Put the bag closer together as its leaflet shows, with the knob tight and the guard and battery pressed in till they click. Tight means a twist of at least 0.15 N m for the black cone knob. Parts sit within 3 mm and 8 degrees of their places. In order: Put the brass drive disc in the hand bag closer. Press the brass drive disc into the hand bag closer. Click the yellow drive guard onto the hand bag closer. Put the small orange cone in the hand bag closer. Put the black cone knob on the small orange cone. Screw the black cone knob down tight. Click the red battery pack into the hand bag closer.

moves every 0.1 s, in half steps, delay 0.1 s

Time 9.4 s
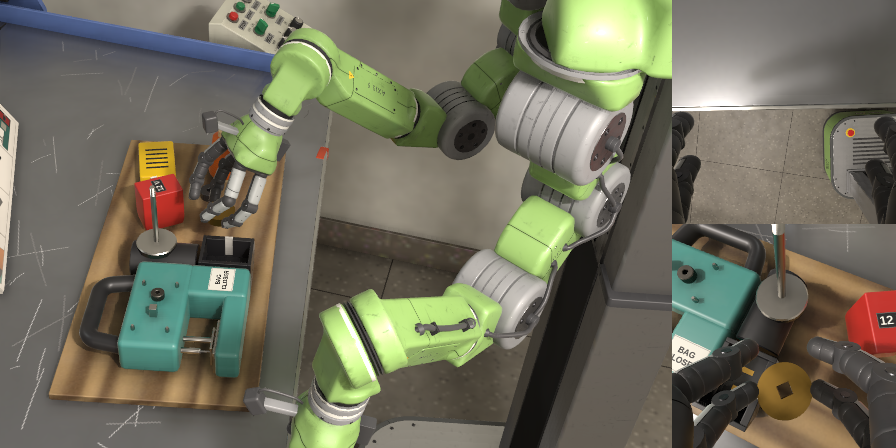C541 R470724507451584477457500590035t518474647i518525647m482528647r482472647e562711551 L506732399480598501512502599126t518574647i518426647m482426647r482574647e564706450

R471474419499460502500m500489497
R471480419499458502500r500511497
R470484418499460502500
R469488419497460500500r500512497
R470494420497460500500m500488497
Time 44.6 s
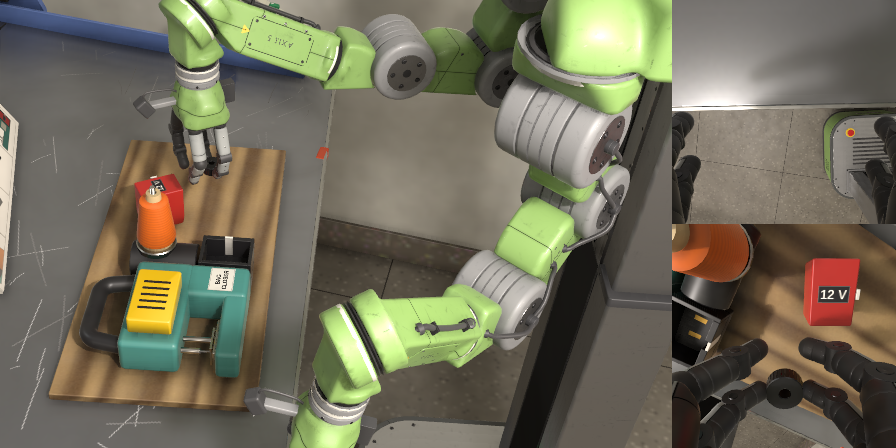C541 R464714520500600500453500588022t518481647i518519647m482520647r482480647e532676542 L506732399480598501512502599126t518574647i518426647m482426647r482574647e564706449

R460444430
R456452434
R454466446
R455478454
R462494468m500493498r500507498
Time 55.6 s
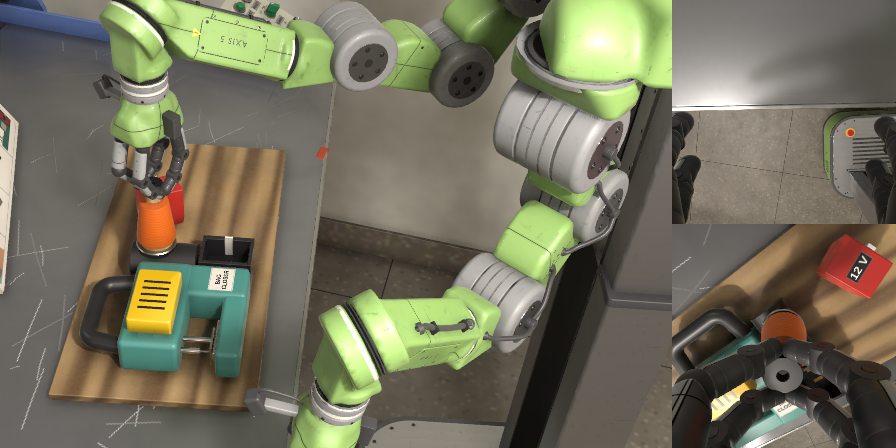C541 R452709501500600500566500575000t519492645i518507645m482506645r482495644e519669532 L506732399480598501512501599126t518574647i518426647m482426647r482574647e564707449

R500498503500626500500t499499500m500502500r500498501e498496499
R502498504500626500500m500502500r500497501e500494500
R502500504500624500500i500502501e497498500
R502500504500622500500t500499501e497500500
R502500504500622500500i500501500e496500499
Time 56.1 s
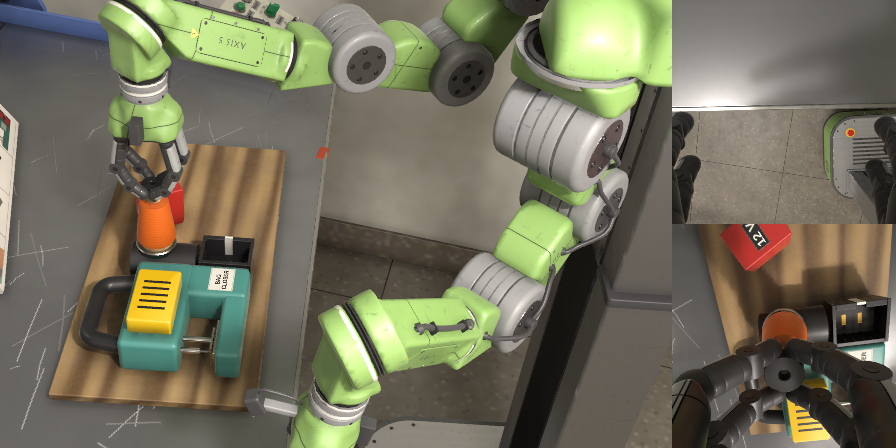C541 R451709501500600500597500476002t519491645i518509645m482508645r482493645e518670532 L506732399480598501512501599126t518574647i518426647m482426647r482574647e564707449

R502500504500624500500e497500500
R503500503500624500500e497498500
R503500503500624500500e498500499
R503500503500622500500i500501501e497500500
R503500503500624500500m500501501r500498501e497500500
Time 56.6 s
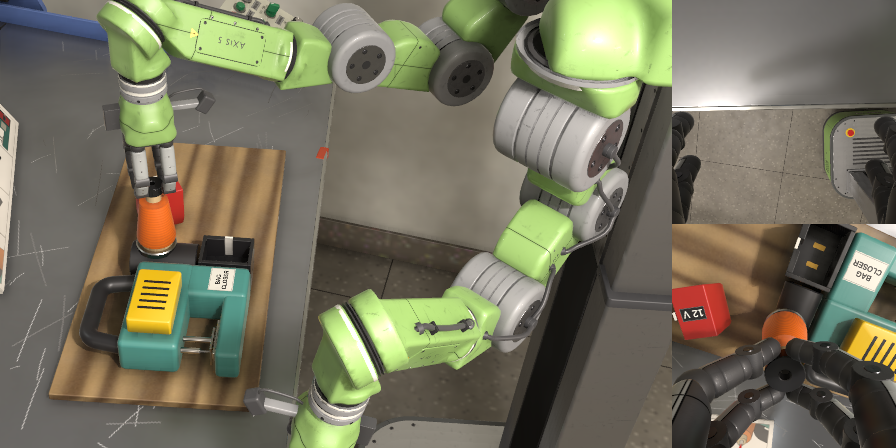C541 R451709501500600500523500403003t519490646i518509645m482509645r482493645e518669532 L506732399480598501512501599126t518574647i518426647m482426647r482574647e564707449

R503500503500624500500e497500500
R502500501500622500500e499502502
R502500501499624502500e499502502
R503500503499624502500e500502500
R502500504500624500500e499502502
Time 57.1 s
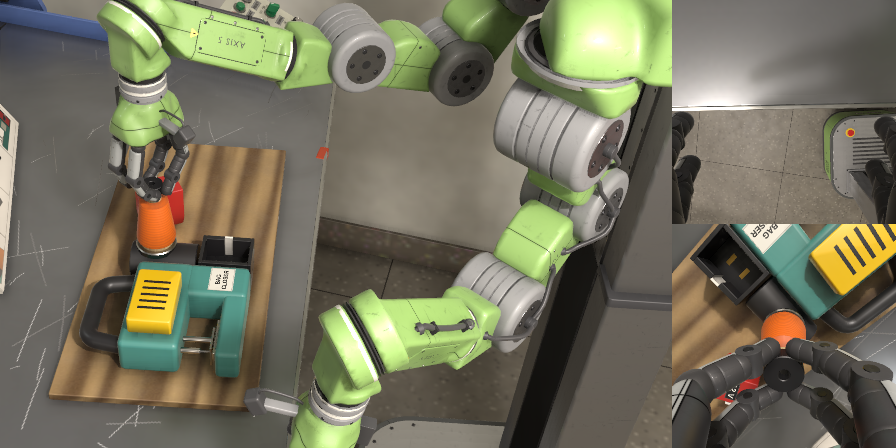C541 R451709501500600500425500434003t519490647i518509646m482509646r482491646e518669532 L506732399480598501512501599126t518574647i518426647m482426647r482574647e564707449

R500500503500624500500e497504500
R500500503500610500500t500499500i500502500r500499500
R503500503499566502500t500496500i500505500m500504500r500496500
Rt500492500i500509501m500509500r500491501
R503498503t500490500i500510501m500511500r500489501
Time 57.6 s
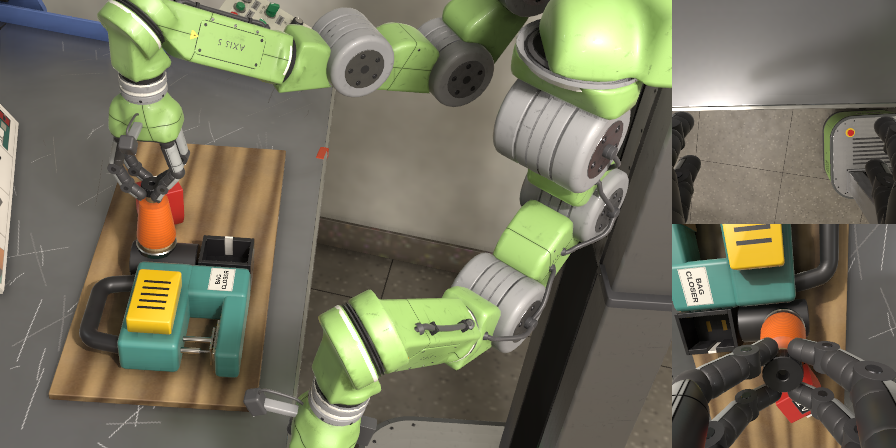C541 R451709501500600500401500512008t519488647i518512646m482511646r482489646e518671532 L506732399480598501512501599126t518574647i518426647m482426647r482574647e564707449

Ri500508501
hold
hold
R503498503500500500500
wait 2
R502500501500452500500
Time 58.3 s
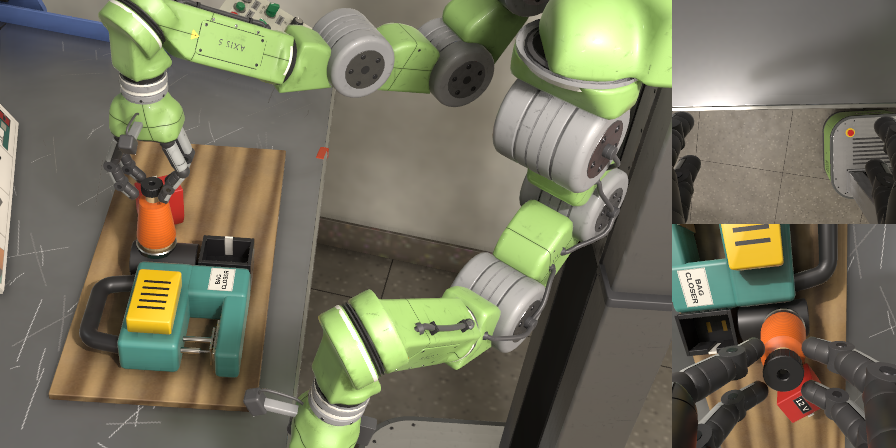C541 R451709501500600500401500512026t519479647i518521647m482521646r482479647e518671532 L506732399480598501512501599126t518574647i518426647m482426647r482574647e564707449

R502500501500404500500
R503498503500378500500
R503496503500378500500
R503498503500376500500e500484500
R503498503500376500500e498494499
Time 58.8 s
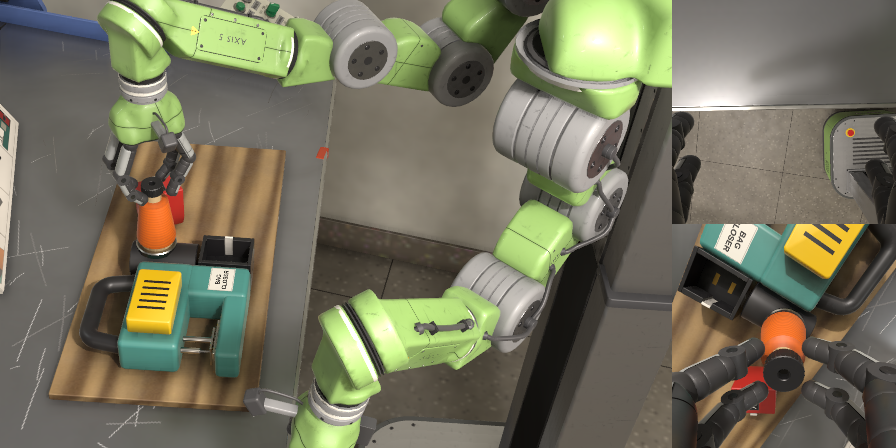C541 R451709501500600500420500441026t519479647i518521647m482521646r482479647e519667532 L506732399480598501512501599126t518574647i518426647m482426647r482574647e564707449

R503500503500376500500e498500499
R503500503500378500500e497498497
R503500503500378500500e497498497
R503498503500376500500e497498497
R502498501500376500500e497500497
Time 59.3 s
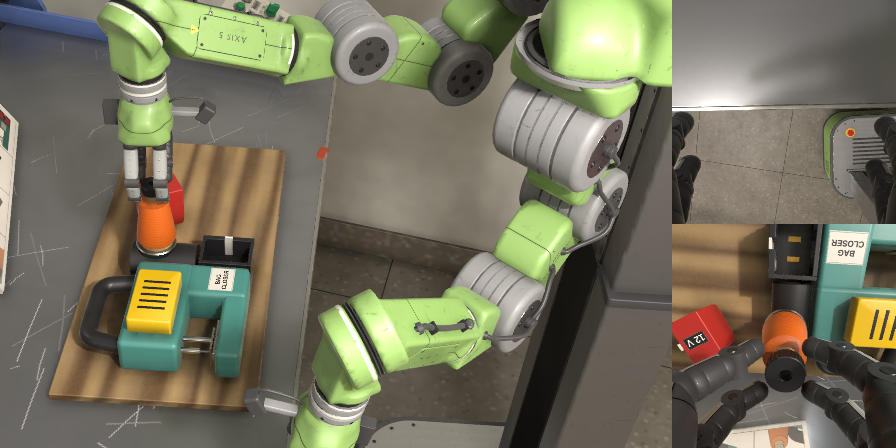C541 R451709501500600500515500401026t519479647i518521647m482521646r482479647e519666532 L506732399480598501512501599126t518574647i518426647m482426647r482574647e564707449

R502498501500378500500e497502497
R504498501500376500500e498502499
R503498503500378500500e500502500
R503498503500376500500e500500500
R503500503500376500500e500498500
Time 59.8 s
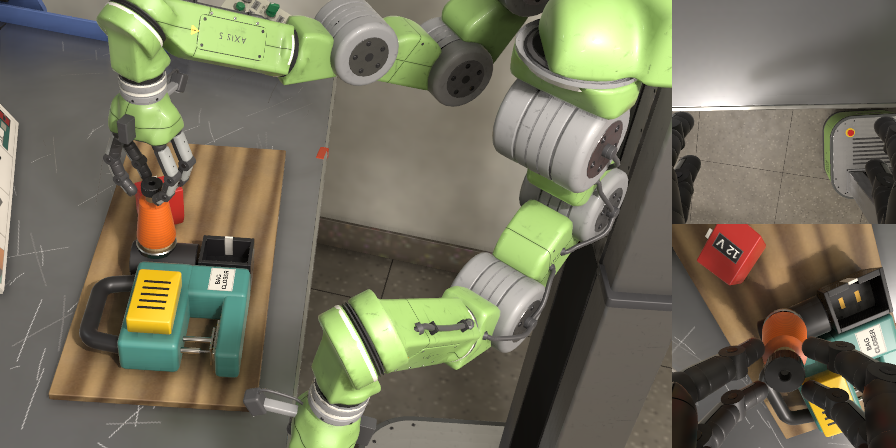C541 R451709501500600500595500468026t519479647i518521647m482521646r482479647e519667532 L506732399480598501512501599126t518574647i518426647m482426647r482574647e564707449

R503498503500376500500e500498500
R503500503500376500500e500500500
R503498503499378502500e500502500
R503498503499378502500t500503500i500497500m500498500r500504500e500502500
R502498501500378500500t500508500i500494500m500492500r500506500e497502500
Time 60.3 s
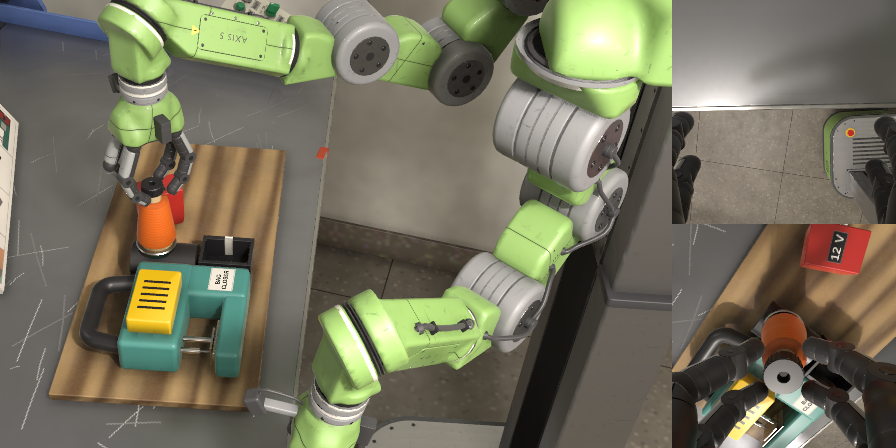C541 R451709501500600500572500569026t519479647i518521647m482521646r482479647e519666532 L506732399480598501512501599126t518574647i518426647m482426647r482574647e564707449

R502498501500376500500m500490500e496502499
R503498503500376500500i500494500m500495500r500506500e497502500
R503498503500384500500t500504500i500494500m500495500r500505500
R503498503500426500500t500505498i500493497m500494497r500507497
R503498503500470500500t500514494i500480491m500480491r500520491
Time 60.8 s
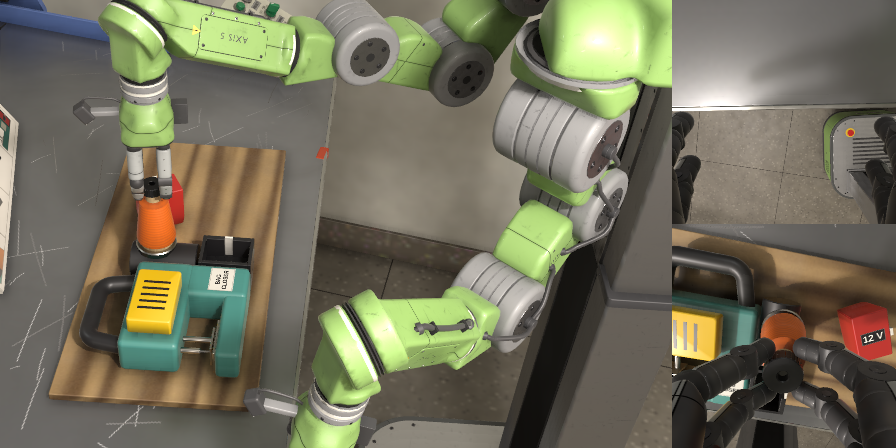C541 R451709501500600500466500594009t519488647i518513647m482512647r482487647e520665532 L506732399480598501512501599126t518574647i518426647m482426647r482574647e564707449

Rt500518491i500476487m500475487r500525486
Rt499511496i500485494m500485494r500516493
R502496501499508502500t499509496i500487494r500512494
R502496501499548502500t499505498i500492497m500491496r500509496
R502496501499592502500t499504498i500494497m500493497r500507497
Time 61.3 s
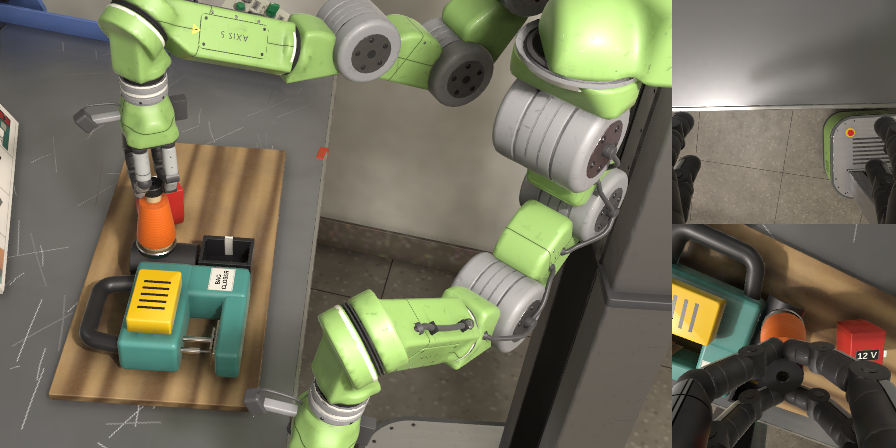C541 R451710501500600500466500594000t519493645i518506644m482506644r482494644e520667532 L506732399480598501512501599126t518574647i518426647m482426647r482574647e564707449

R502496501500618500500t499503499i500496498m500495498r500505498
R502496501500624500500t499502499i500497499m500496499r500504499
R500498503500626500500t499501499i500499499m500498499r500502499e494508498
R500498503500624500500t499500500i500500501m500499499r500501500e497500500
R500498503500624500500t499499500i500501500m500500499r500499500e498496499
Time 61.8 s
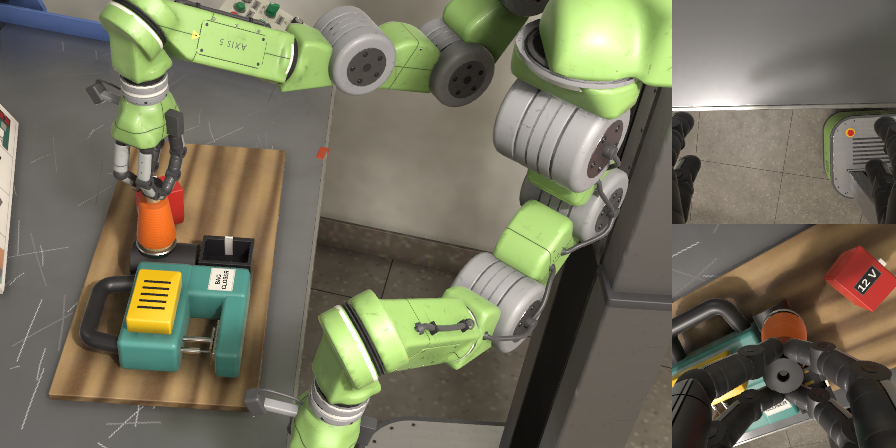C541 R451709501500600500554500584000t519493645i518508645m482507645r482493645e519670532 L506732399480598501512501599126t518574647i518426647m482426647r482574647e564707449

R500498503500624500500m499500500e498498499
R502498504500624500500i500501500e498498499
R502498504500624500500t500501500i500497499m500497499r500501500e498498499
R502498504500622500500t500505498i500492497m500492497r500506498e498500499
R502498504500624500500i500491496m500491496r500507497e497500497
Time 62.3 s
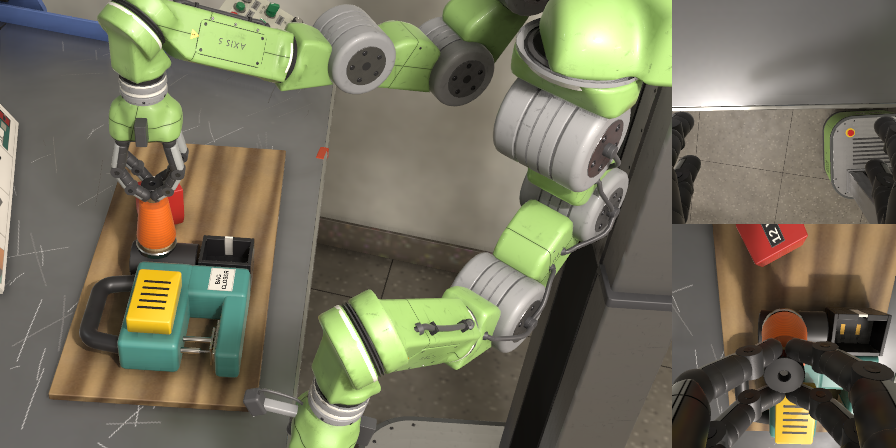C541 R451709501500600500600500491002t519492645i518509645m482508645r482493645e518670532 L506732399480598501512501599126t518574647i518426647m482426647r482574647e564707449

R502498504500622500500i500493497m500492497e498498499
R502498504500624500500t500502499i500496498m500495498r500504498e498496499
R502498504500624500500t500501500i500497499m500497499r500502499e498498499
R503498503500624500500t499500500i500498500m500498499r500501500e497500500
R503498503500624500500i500499500r499500500e497500500
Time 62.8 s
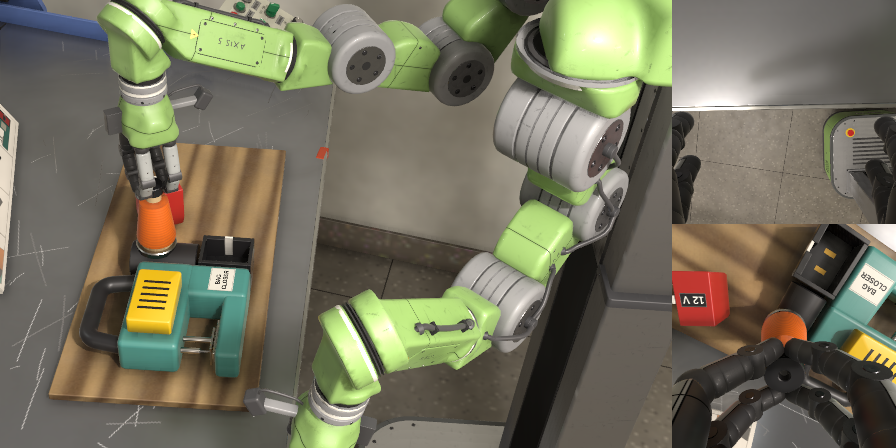C541 R451710501500600500538500408000t519493645i518508645m482507645r482494645e518670532 L506732399480598501512501599126t518574647i518426647m482426647r482574647e564707449

R503498503500624500500t499500500m500499500e497500500
R502498504500624500500i499500500r500499500e497500500
R502498504500622500500t500499500i499501500m499500500e499500502
R503498503500622500500t500499501r499498501e500500500
R503498503500624500500m500501501e500500500
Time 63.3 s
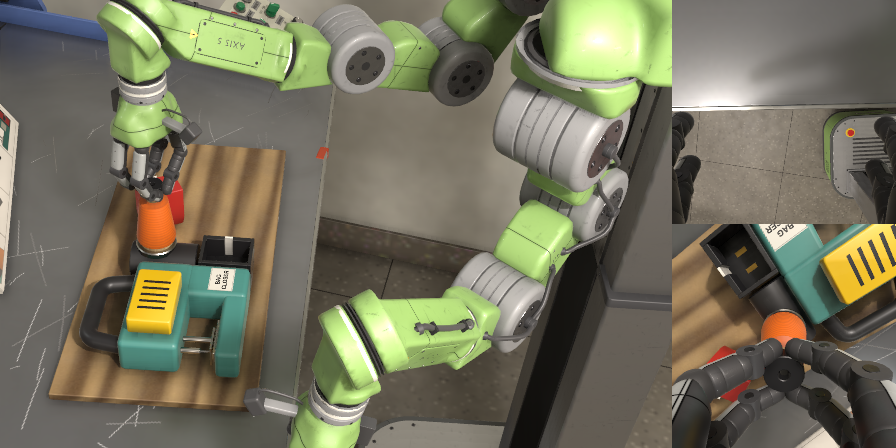C541 R451709501501600500428500431002t519491646i518509645m482508645r482492645e518670532 L506732399480598501512501599126t518574647i518426647m482426647r482574647e564707449

R503498503499624502500t499501500i500499500m500499500r500500501e500502500
R503500503499616502500t499501500m500499500
R503500503500574500500t500498500i500502500m500503500r500497500
R503500503500530500500t500492501i500508501m500509501r500491501
Rt500489500i500511501m500512501r500487501
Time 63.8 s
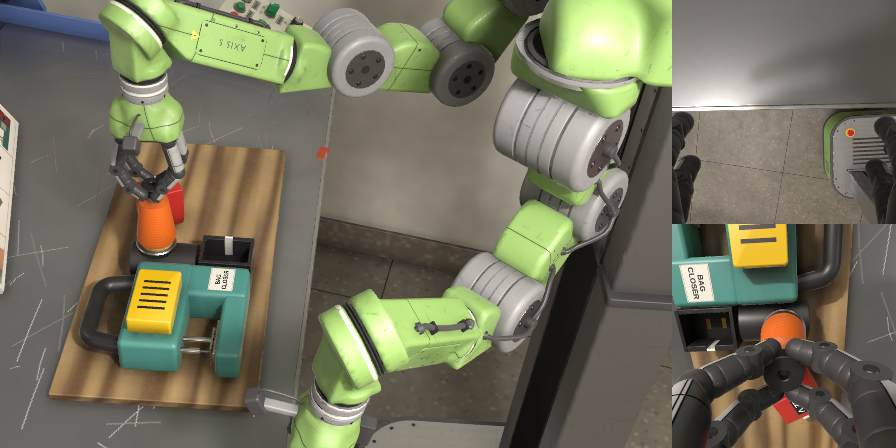C541 R451709501500600500401500511004t519490646i518510646m482509646r482491646e518672532 L506732399480598501512501599126t518574647i518426647m482426647r482574647e564707449

Rt500490500i500511501m500511501r500488501
Rr500493500
Rt500498500i500503500m500503500
R502498501
hold
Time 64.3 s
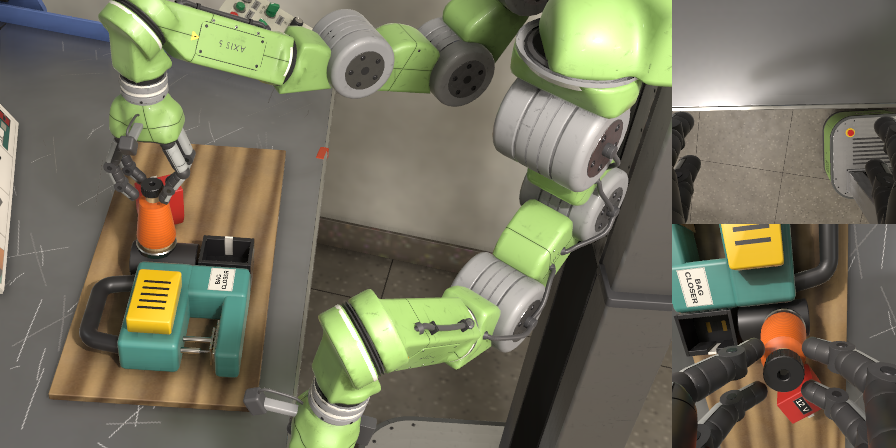C541 R451710501500600500401500511027t519479647i518521647m482521647r482479647e518672532 L506732399480598501512501599126t518574647i518426647m482426647r482574647e564707449

hold
Rr500501500
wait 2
R503498503500452500500e503482503 Le498502499
R503498503500404500500
R503498503500380500500
